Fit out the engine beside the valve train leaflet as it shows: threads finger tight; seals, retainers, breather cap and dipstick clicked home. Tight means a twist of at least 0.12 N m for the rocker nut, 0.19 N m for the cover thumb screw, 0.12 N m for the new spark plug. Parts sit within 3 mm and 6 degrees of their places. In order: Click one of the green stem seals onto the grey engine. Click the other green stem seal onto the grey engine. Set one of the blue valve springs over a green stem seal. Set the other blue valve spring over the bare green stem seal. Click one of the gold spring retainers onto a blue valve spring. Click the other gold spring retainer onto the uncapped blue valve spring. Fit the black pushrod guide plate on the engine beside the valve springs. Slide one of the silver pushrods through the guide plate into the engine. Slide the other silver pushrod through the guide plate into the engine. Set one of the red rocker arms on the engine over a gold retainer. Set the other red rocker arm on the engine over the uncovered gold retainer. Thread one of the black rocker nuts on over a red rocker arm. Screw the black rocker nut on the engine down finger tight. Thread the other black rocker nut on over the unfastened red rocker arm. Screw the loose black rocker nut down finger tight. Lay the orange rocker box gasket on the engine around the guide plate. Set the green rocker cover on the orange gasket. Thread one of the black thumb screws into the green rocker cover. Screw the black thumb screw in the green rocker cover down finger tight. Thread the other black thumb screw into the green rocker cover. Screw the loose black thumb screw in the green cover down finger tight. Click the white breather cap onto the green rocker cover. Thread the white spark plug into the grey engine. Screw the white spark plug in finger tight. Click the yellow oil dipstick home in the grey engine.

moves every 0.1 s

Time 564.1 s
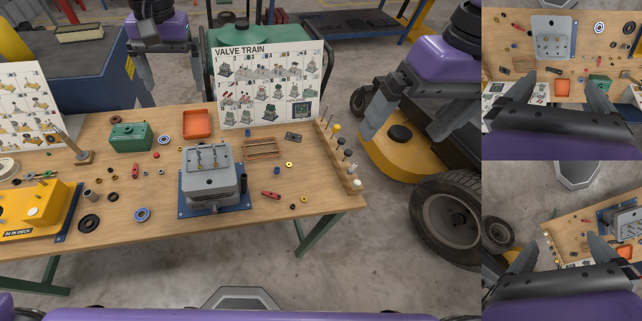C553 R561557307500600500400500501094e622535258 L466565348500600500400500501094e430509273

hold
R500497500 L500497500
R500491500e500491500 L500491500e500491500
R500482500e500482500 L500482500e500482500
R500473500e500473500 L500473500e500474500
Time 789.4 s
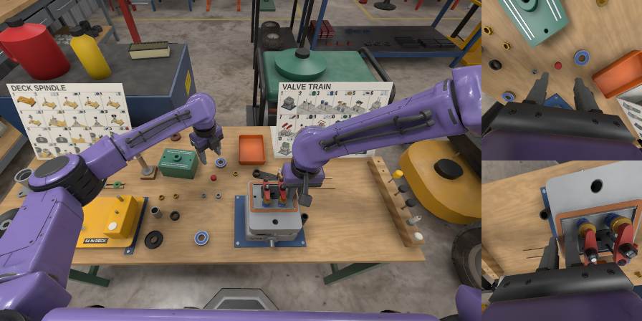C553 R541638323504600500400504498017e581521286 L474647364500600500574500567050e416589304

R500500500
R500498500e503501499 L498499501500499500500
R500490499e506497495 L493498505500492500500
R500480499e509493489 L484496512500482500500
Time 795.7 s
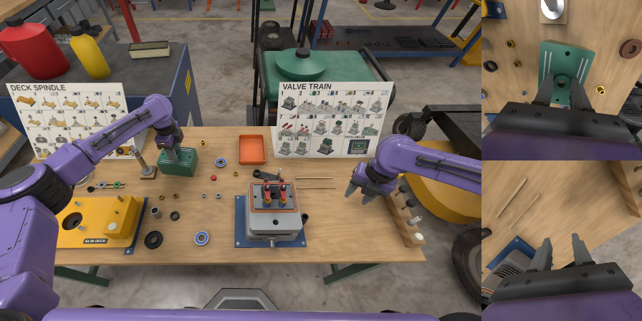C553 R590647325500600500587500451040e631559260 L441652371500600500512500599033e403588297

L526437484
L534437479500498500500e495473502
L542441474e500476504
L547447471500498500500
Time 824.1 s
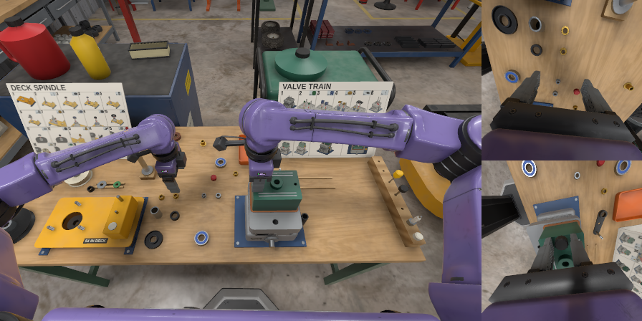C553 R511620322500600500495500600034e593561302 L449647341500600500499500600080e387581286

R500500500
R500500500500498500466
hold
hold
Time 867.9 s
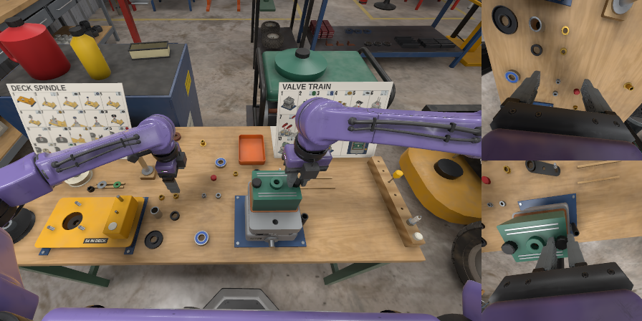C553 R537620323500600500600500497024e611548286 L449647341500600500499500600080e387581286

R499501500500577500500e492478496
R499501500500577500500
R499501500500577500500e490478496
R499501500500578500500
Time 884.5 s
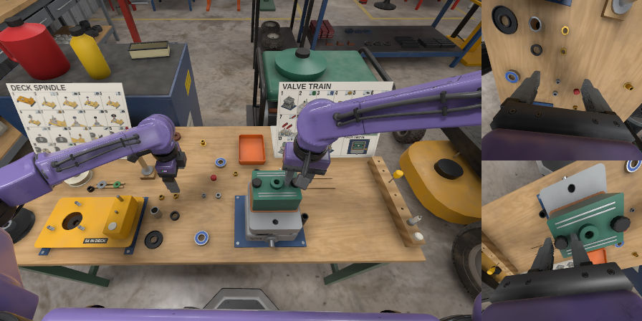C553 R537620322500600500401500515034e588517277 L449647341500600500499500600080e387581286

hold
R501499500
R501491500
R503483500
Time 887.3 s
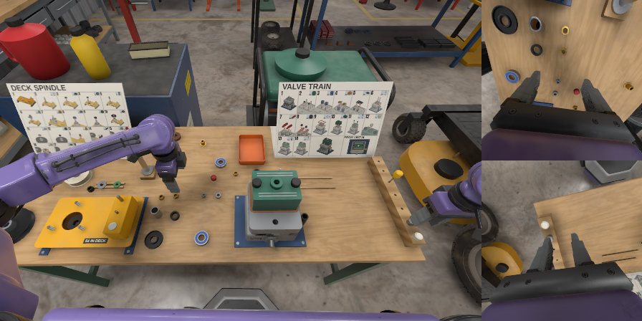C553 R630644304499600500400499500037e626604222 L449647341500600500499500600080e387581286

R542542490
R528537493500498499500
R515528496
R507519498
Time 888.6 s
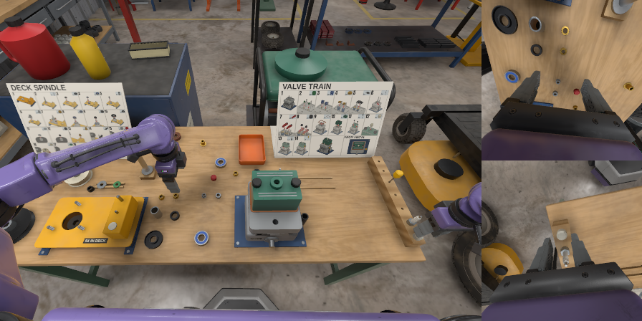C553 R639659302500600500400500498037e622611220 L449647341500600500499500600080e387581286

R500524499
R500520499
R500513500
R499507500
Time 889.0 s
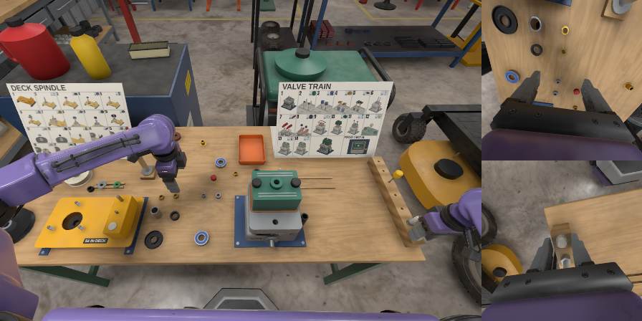C553 R639665302500600500400500498037e622611220 L449647341500600500499500600080e387581286

hold
hold
R500500500500500500462
hold
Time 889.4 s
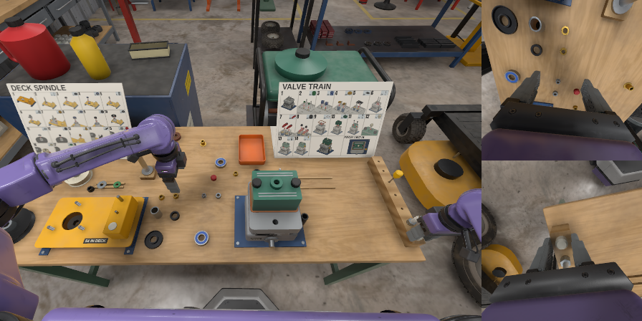C553 R639666302500600500400500498037e621611220 L449647341500600500499500600080e387581286

hold
hold
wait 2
R500490500
R498479500e504493499
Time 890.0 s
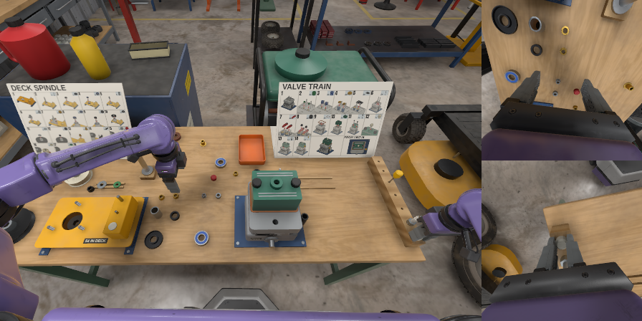C553 R639666302500600500400500498021e622611220 L449647341500600500499500600080e387581286

R488467502e507488499
R476459504e510484500
R462455507e514478503
R451455509e516475507
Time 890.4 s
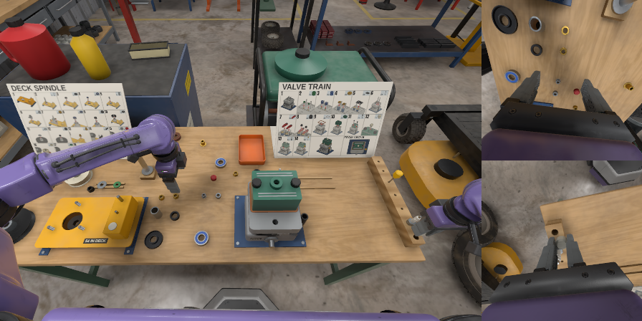C553 R633655303500600500400500498021e624607219 L449647341500600500499500600080e387581286

R443456510e518470513
R438458511e519467518
R436460511e520463524
R434462511e519459531
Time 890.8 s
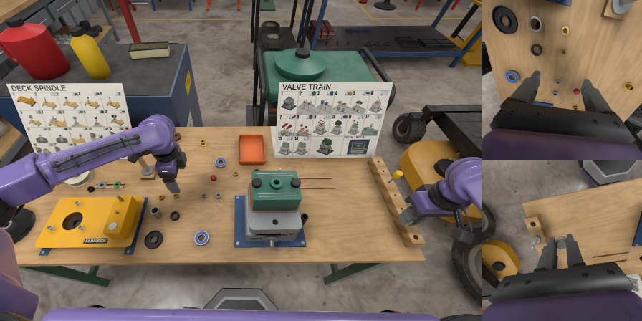C553 R615641306501600500400501498021e630597224 L449647341500600500499500600080e387581286

R433463511e518453537
R433464512
R433465511
R432467511
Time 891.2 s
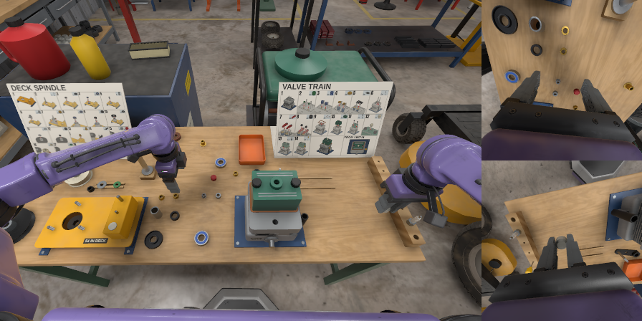C553 R595630310501600500400501498021e635580237 L449647341500600500499500600080e387581286

R431468511
R431469512
R430471512
R429473513
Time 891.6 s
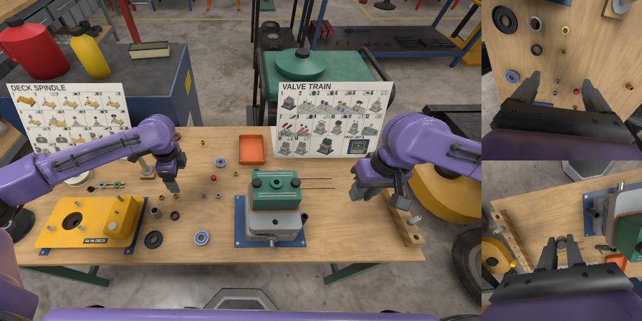C553 R574620314501600500400501498021e631554254 L449647341500600500499500600080e387581286

R428474513e456441552
R427475513e452450549
R426477513e449459546
R426480513e445465543
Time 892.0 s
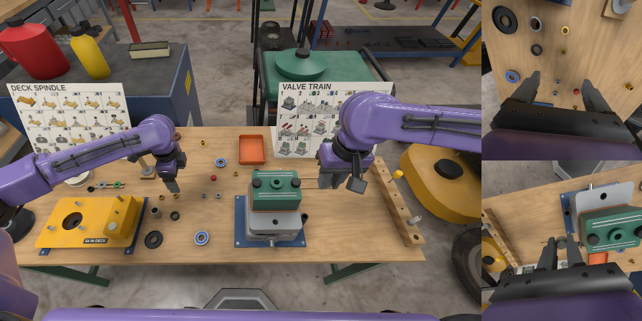C553 R552612317501600500400501498021e617536270 L449647341500600500499500600080e387581286

R427485513e443472541
R430491512e445480537
R443501509e454489531
R459510507e466497524
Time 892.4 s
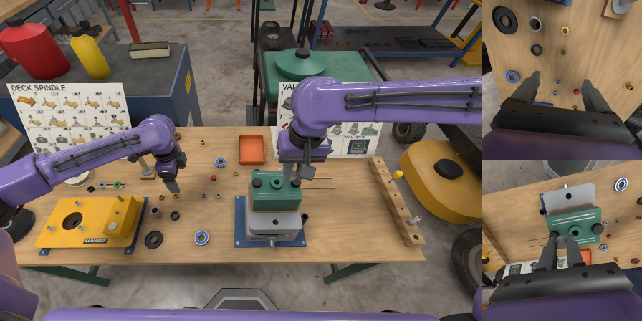C553 R530609321501600499400501498021e600528282 L449647341500600500499500600080e387581286

R477515504e480502516
R489514502e490504510
R496511501e496504506
R499507501e499503503
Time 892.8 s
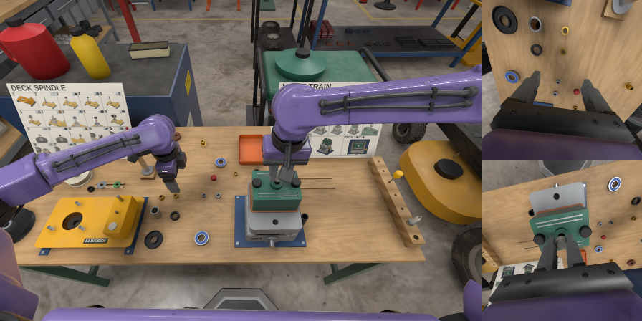C553 R524613322500600500400500498021e595529286 L449647341500600500499500600080e387581286

Re499502502
hold
hold
hold
R501501500
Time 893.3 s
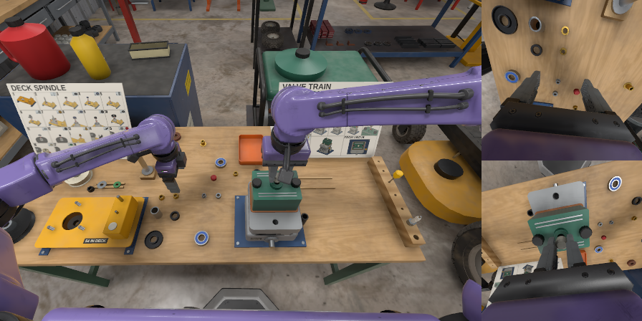C553 R524614322500600500400500498021e595529287 L449647341500600500499500600080e387581286

R501503500
R501505500
R501507500
R500507500
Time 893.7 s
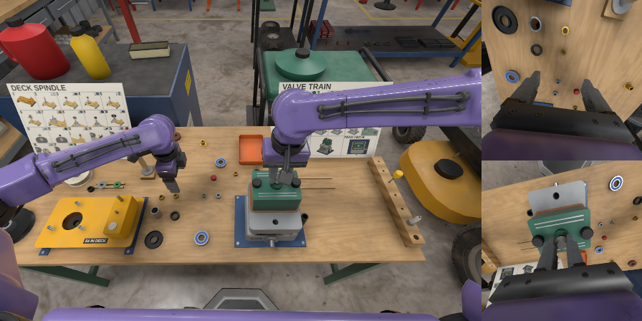C553 R525615322500600500400500498021e595530287 L449647341500600500499500600080e387581286

R500507500
hold
R500503500
hold
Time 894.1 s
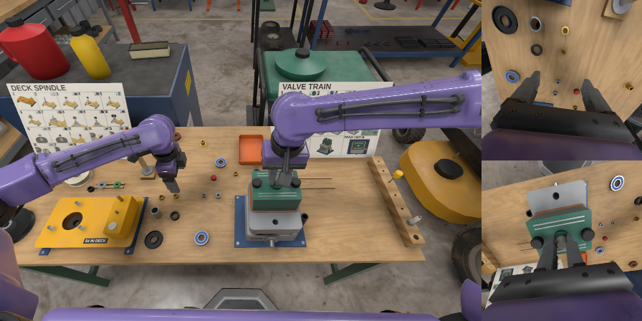C553 R525617322500600500400500498021e594530287 L449647341500600500499500600080e387581286

hold
hold
R500502500
R500505500
R500507500
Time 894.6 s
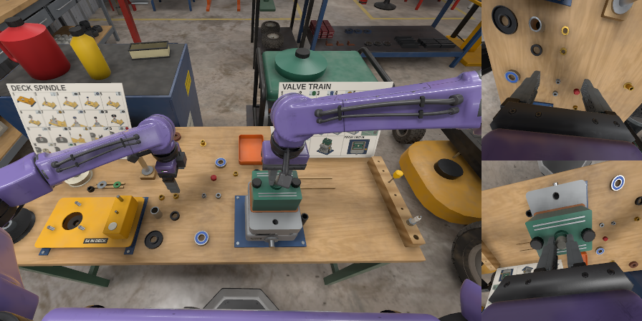C553 R525618322500600500400500498021e594530288 L449647341500600500499500600080e387581286

R500507500
R500509500
R500511500
hold
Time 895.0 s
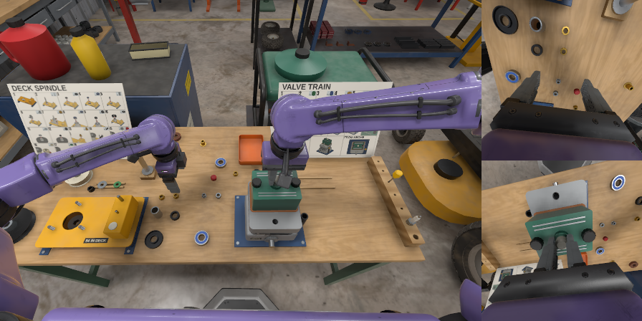C553 R525618323500600500400500498021e594530289 L449647342500600500499500600080e387581287

R500510500
R500507500
R500503500
R500500500e501502500
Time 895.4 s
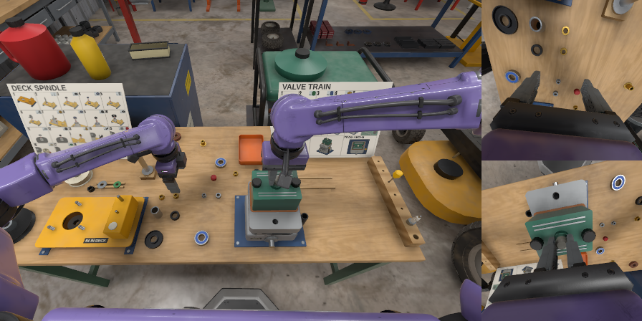C553 R525618323500600500400500498021e594530288 L449647341500600500499500600080e387581287

R500497500e502501500
Re501501500
hold
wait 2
R500497500500500500510
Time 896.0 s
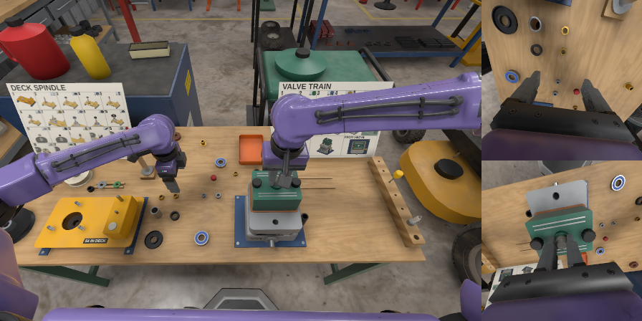C553 R525618322500600500400500498021e594531288 L449647341500600500499500600080e387581286

hold
hold
hold
R500495500
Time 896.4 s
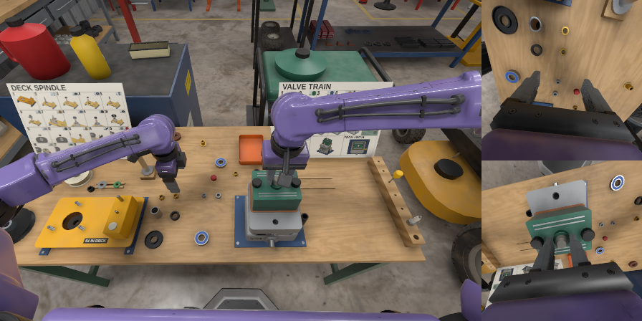C553 R525617322500600500400500498031e594530288 L449647341500600500499500600080e387581286

R501486500
R504479500500495500500
R511477499500488500500
R523482497500479500497e526507487
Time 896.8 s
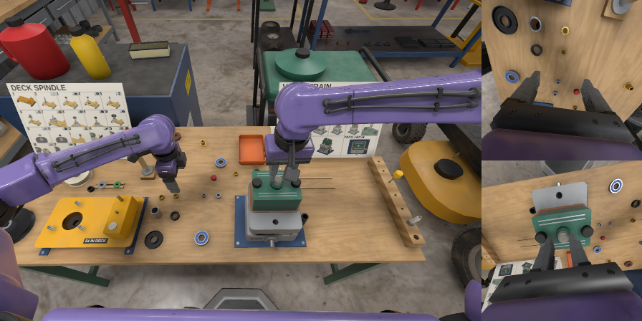C553 R526611322500600500400500491031e596529285 L449647341500600500499500600080e387581286

R539490496500471500500e539517483
R553499495500466500500e550527477
R563507495500463499500e555534471
R568513494500461499500e555540466
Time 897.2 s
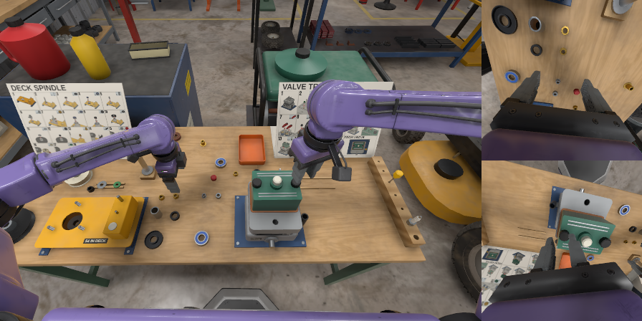C553 R542610321499600500410500457028e610535279 L449647341500600500499500600080e387581286

R570516493500460499500e552544461
R570518493500458499500e548548457
R570520493500456499500
R571520493500454499500
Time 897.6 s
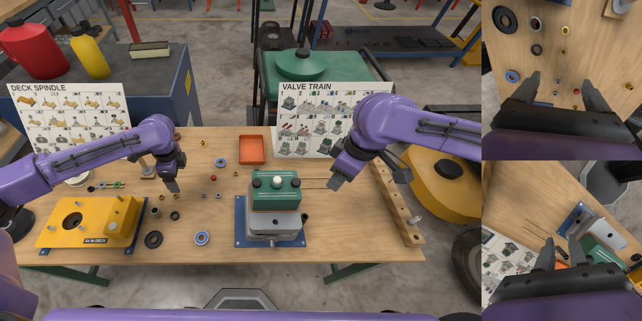C553 R564616319499600501438500422028e626550266 L449647341500600500499500600080e387581286

R571521493499452499500
R571521493500451499500
R571520493500450498500
R571520493500451498500
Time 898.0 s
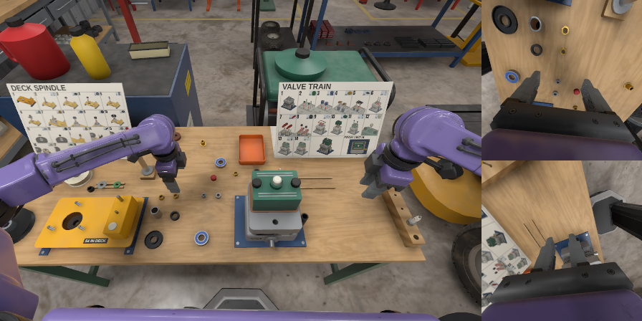C553 R586622318499600500486500401028e634565250 L449647341500600500499500600080e387581286

R570520493500452498500
R571521493500454499500
R571521493500456499500
R571522493500458499500
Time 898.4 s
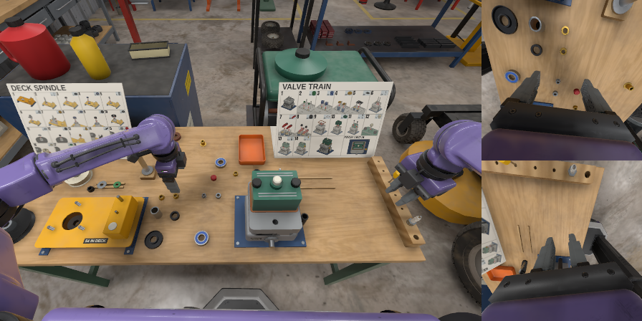C553 R608628316499600500535501406028e636576238 L449647341500600500499500600080e387581286

R570522493500459499500
R569525493500460499500
R567528493500461499500
R559531494500463499500
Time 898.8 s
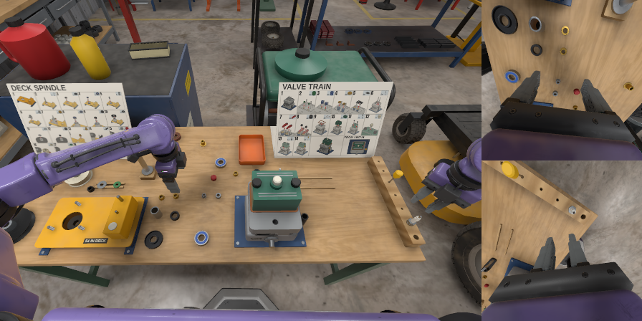C553 R629636314499600500571501429028e635582231 L449647341500600500499500600080e387581286

R546533495500467499500
R530530497500475499500
R516524499500485499500
R507517500
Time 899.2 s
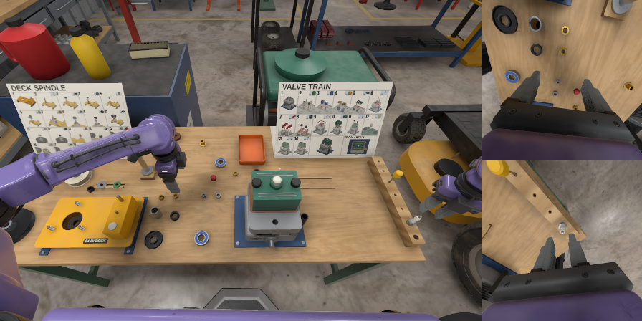C553 R638645313499600500587500450028e634584229 L449647341500600500499500600080e387581286

R503510500
R501506500
hold
hold
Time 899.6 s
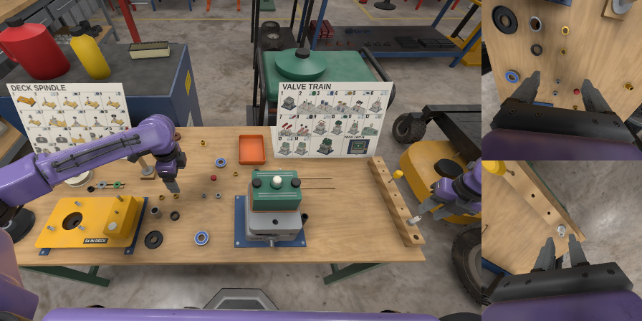C553 R639647313500600500587500451028e634584230 L449647341500600500499500600080e387581286

hold
hold
R499507499
R499514499
R499524499
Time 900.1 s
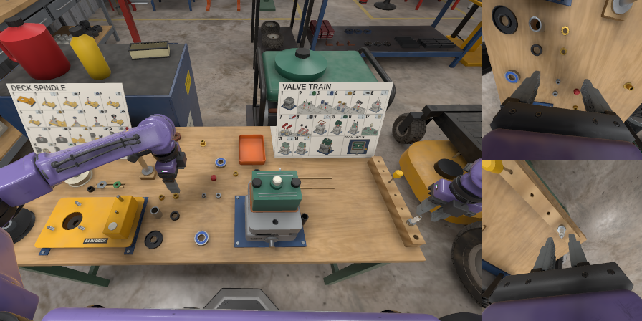C553 R638649313500600500587500451028e634585230 L449647341500600500499500600080e387581286

R500529500
R500530500
R500526500
R500519500
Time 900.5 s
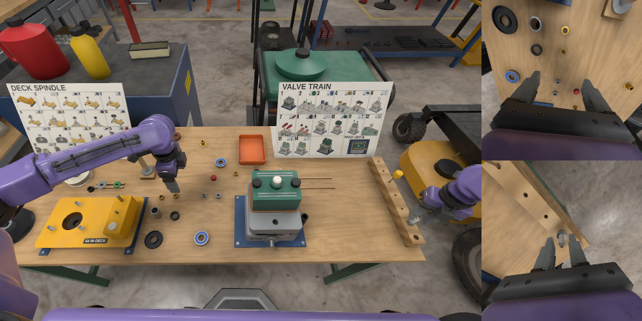C553 R638658313500600499587500451028e635583231 L449647341500600500499500600080e387581286

R500512500
R500507500
hold
hold
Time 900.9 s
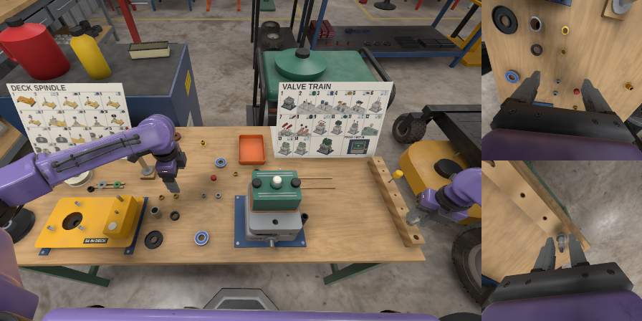C553 R638661313500600500587500451028e635583232 L449647341500600500499500600080e387581286

R500500500501499500471
hold
hold
R500499500500500500500
hold
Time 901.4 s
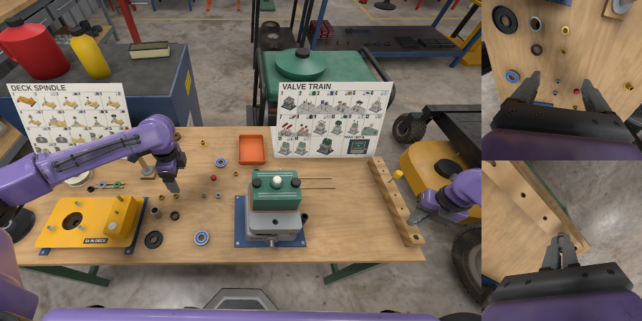C553 R638661313500600500588500452010e635583232 L449647341500600500499500600080e387581286

hold
hold
R500490500
R499480499500499500500
R493470499500493500500
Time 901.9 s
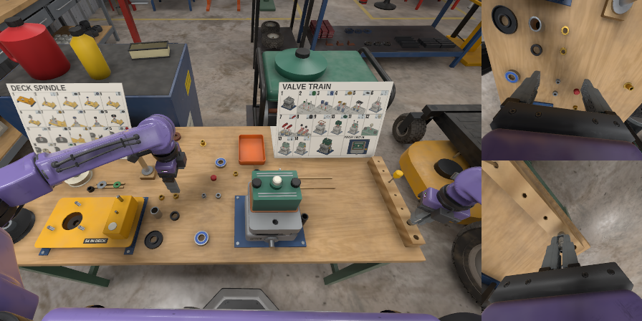C553 R638658313500600500588500452010e634584231 L449647341500600500499500600080e387581286

R485464498500486500500
R471462497500478500500
R457461496499472500500
R445464495499468500500
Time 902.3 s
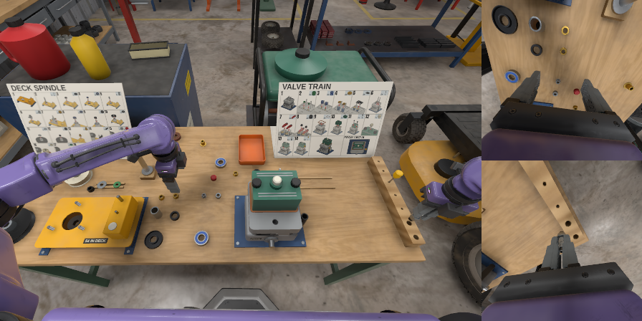C553 R631647312500600501595500469010e634585228 L449647341500600500499500600080e387581286

R438466495499466500500
R434470495499465500500
R432472494500464500500
R431474494500463500500
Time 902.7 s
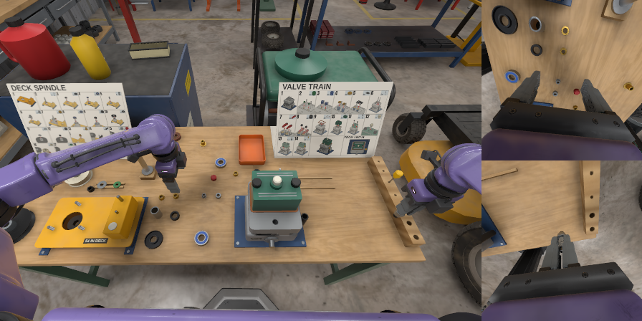C553 R612637311501600500600499505010e635583230 L449647341500600500499500600080e387581286

R430476493500461501500
R429477493499458501500
R429479493499456501500
R429480493499454500500
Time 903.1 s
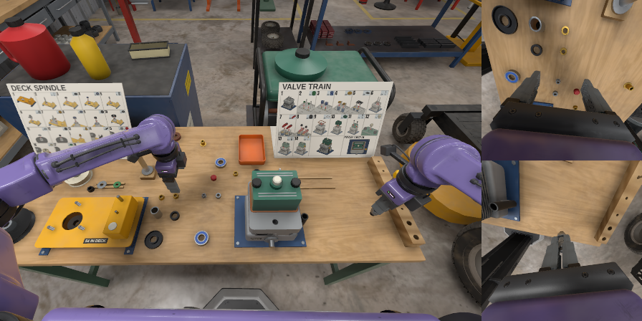C553 R590629309501600501588499547010e636576238 L449647341500600500499500600080e387581286

R428482493499454501500
R428484493499454501500
R427486493499455501500
R427488493500456501500
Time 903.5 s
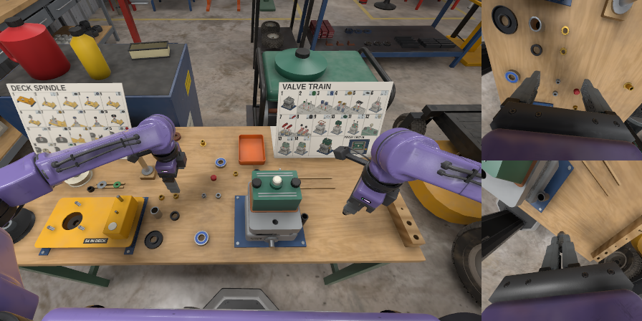C553 R568624307501600500555500583010e633561254 L449647341500600500499500600080e387581286

R426489493500458501500
R426491493500460501500
R426494493500462501500
R427499493499462501500
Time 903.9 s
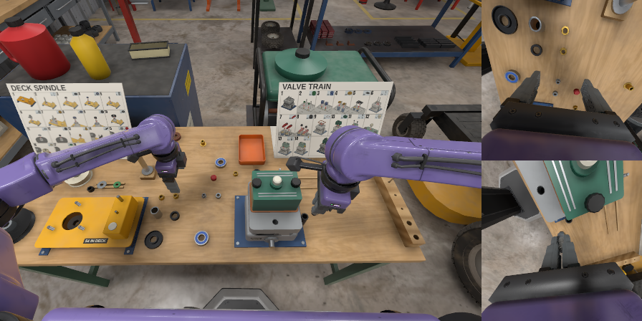C553 R546621305502600501515499599010e621546273 L449647341500600500499500600080e387581286

R431505493499463501500e448490555
R444513494499466501500e462518549
R460518495500472502500e477542539
R477519497500481502500e492542525
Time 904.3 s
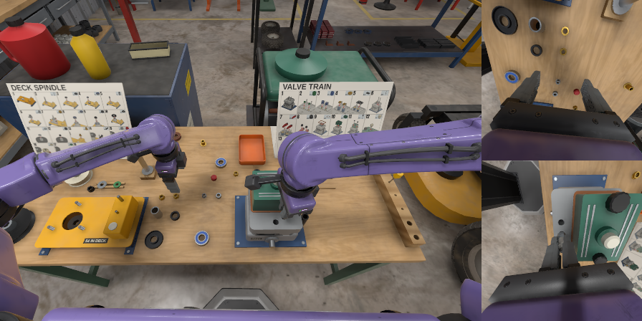C553 R528623303502600500478500597010e607547289 L449647341500600500499500600080e388581286

R489517499e497532514
R496512500
R498508499
hold
